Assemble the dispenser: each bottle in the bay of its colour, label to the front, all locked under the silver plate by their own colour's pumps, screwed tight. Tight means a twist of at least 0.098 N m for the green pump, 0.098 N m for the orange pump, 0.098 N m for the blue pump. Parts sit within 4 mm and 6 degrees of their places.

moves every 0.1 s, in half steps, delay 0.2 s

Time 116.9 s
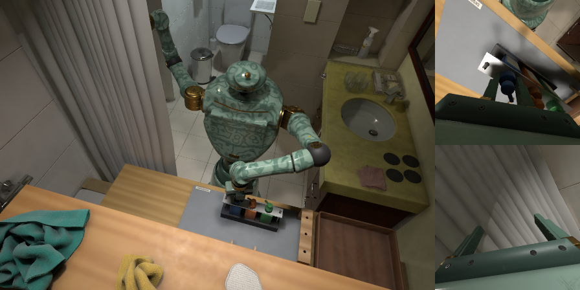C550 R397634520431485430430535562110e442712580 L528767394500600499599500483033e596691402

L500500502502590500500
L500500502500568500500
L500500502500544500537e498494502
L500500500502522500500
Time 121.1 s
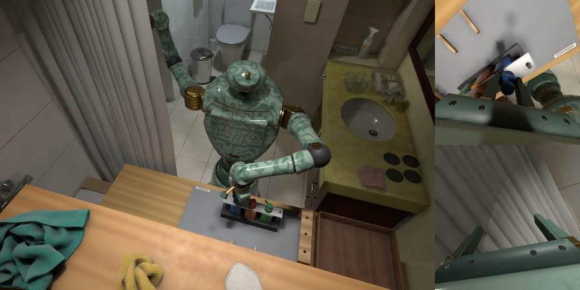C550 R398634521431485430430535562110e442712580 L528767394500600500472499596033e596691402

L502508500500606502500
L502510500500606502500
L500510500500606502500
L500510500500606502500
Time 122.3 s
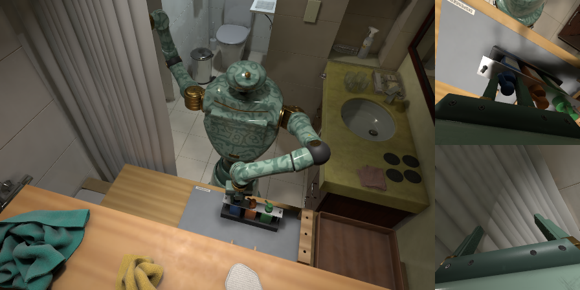C550 R398634521431485430430535562110e442712580 L528768394500600499600500492033e596689403

hold
L502504502502502500504
L502500502502502500510
hold
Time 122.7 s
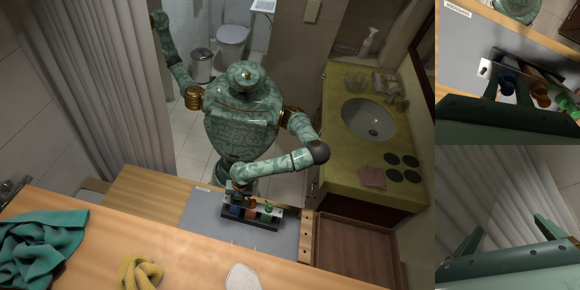C550 R397634521431485430430535562110e442712580 L528768394499600500599501489032e596689403

L502498500
L500498500
L500496500
L500486500e498484506
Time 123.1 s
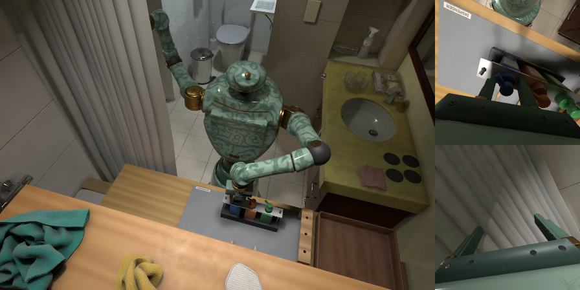C550 R398634521431485430430535562110e442712580 L528768394500600500599500489043e596689403

L500466500e498474510
L502436502498500500500e507464516
L504410506496500500500
L515400517490500506500
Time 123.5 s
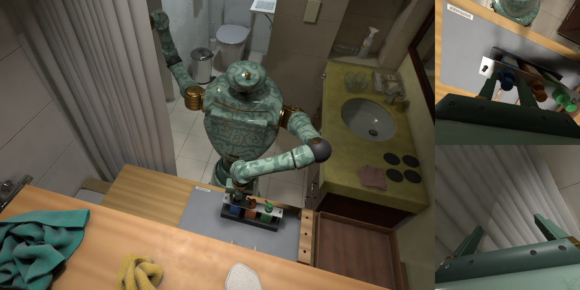C550 R397634520431485430430535562110e442712580 L528758394499600499599501489043e597685404

L525408531483500513500
L536432544477500519500
L540458550473500521500
L532482541479500517500
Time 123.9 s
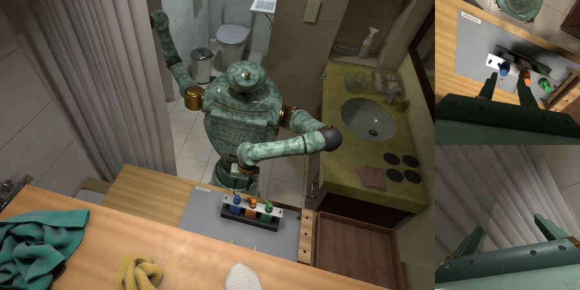C550 R397634521431485430430535562110e442712580 L532742399491599488599508488043e608675411

L517494525488500511500
L509500512494500504500
L504500506
hold
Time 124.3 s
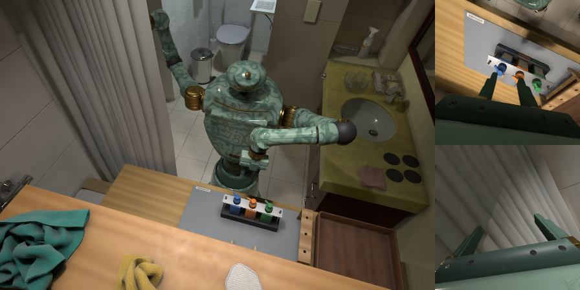C550 R397634520431485430430535562110e442712580 L537740406482596477598515487043e618674415

hold
L500500500500500500500
hold
hold
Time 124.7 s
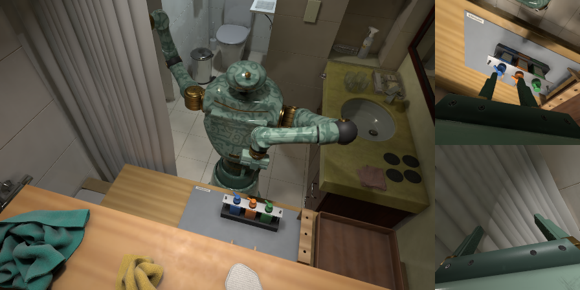C550 R398634520431485430430535562110e442712580 L537740406482596477598515487043e618674415

hold
hold
hold
hold
